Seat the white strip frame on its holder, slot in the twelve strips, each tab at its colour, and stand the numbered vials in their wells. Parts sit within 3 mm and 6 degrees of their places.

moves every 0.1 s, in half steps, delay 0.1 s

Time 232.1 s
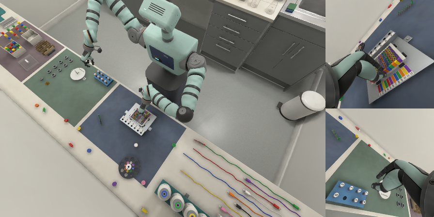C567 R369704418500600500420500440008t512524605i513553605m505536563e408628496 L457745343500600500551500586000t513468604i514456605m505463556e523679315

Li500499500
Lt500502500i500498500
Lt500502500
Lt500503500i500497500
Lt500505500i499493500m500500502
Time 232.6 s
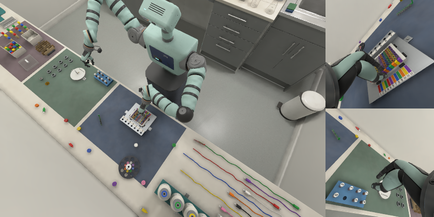C567 R369704418500600500420500440008t512524605i513553605m505536563e408628496 L457744343500600500551500586000t513471605i514453605m505463556e523679315

Lm500499503
Lm500499503
Lm500499503
Le513540500
Le527582504
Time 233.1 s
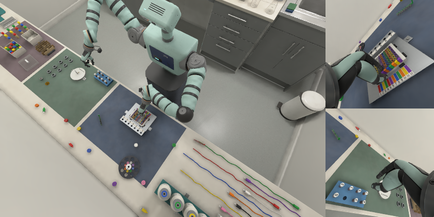C567 R369704418500600500420500440008t512524605i513553605m505536563e408628496 L457744343500600500551500586008t513475604i513447605m505462560e523679315

L503498500500500500500m500500501e530600511
Le527604520
Lm500501501e523606531
Le520604540
Le515602550
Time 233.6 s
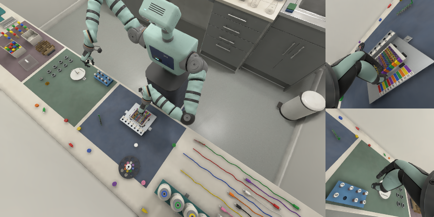C567 R369704418500600500420500440008t512524605i513553605m505536563e408628496 L457744343500600500552500586008t513475604i513446606m505463562e530705319

L503492500m500500501e506568539
L503478500e495514509
L512460495500506500500e504480486
L528440487500518500500e528468474
L554440474500528500500e568474475
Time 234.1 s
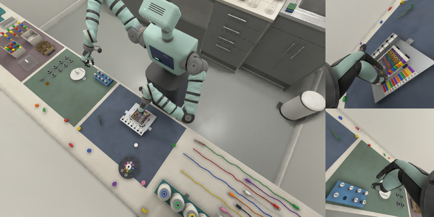C567 R369704418500600500420500440008t512524605i513553605m505536563e408628496 L459738342500600501555499584008t513475604i513446606m505463563e532716325

L579460461500534500500
L594482453500536500500e636502504
L595492452500536500500e643510525
L597498451500536500500e643500538
L597500451499536498500e638486544
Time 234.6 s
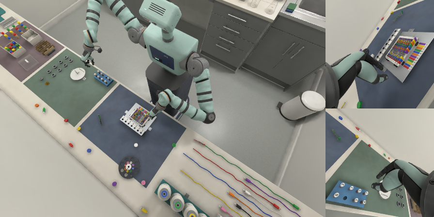C567 R369703418500600500420500440008t512524605i513553605m505536563e408628496 L481731330500600501579500561008t513475604i513446606m505463563e563713324

L594498451499536498500e623476551
L594496451500538500500e608474559
L594498451498538501500e588478559
L594498451497536500500e569486555
L594498451499536498500e551490546
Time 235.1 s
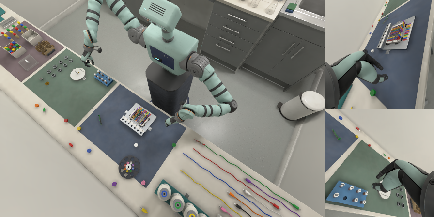C567 R369704418500600500420500440008t512524605i513553605m505536563e408628496 L508731316499600501595500530008t513475604i513446606m505463563e596708338

L595498452499536498500e535492536
L595498452499536498500e524494526
L594500451500536497500e516488513
L594500451500536497500e508484501
L595498452499538498500e502482493
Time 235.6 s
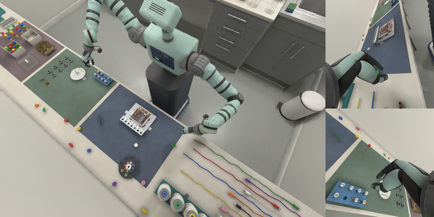C567 R369703418500600500420500440008t512524605i513553605m505536563e408628496 L534731302499600500600501496008t513475604i513446606m505463563e606705348

L595502452499538498500e499478486
L594506453500536497500e494474477
L581512459500532497500e488478473
L561520470499528496500e484492477
L536520483499518496500e484504484
